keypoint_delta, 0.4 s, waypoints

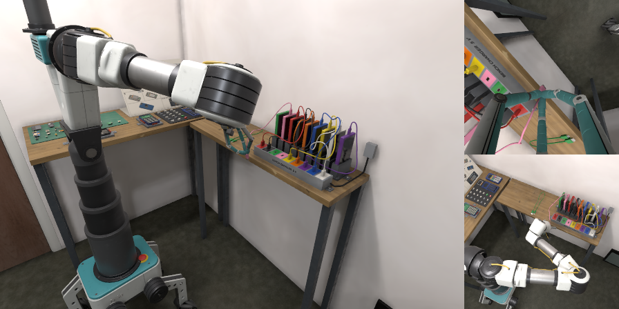R 54 461 897, 35 90 26, -82 16 56, 0, tips 0 -5 200, 3 3 201, -4 3 201. Base. Camera 1358, 0 47 88, 100 0 0

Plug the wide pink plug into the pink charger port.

R555420503494509454493508481t500513495i485490493m516490493 B500500500
